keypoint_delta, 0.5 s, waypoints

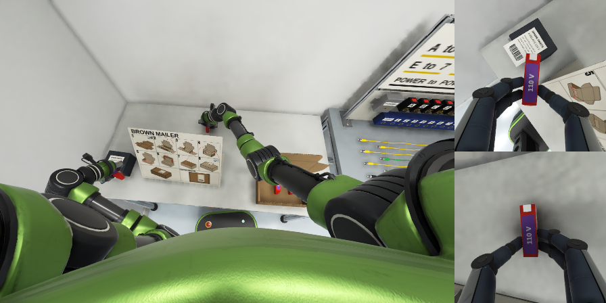R -114 853 571, -18 95 27, 98 20 -3, 17, tips 0 -17 144, 12 17 147, -12 18 147. L -488 706 232, -26 93 27, 71 0 70, 17, tips 0 17 145, 12 -17 146, -12 -17 146. Base. Camera 1678, 0 91 42, 100 0 0

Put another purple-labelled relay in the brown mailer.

R517408480517501509488495511t500515494i500486495m500488495 L500500500490499489511499510t500487496i500512495m500512495 B500500500
